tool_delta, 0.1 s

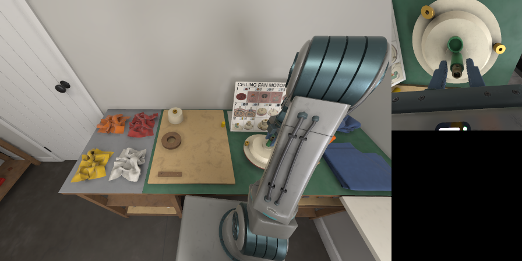R 366 574 414, 0 100 0, 17 0 -99, 33. Base. Camera 716, 0 77 64, 100 0 0

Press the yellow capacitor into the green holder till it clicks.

R501499483500500500500 B500500500
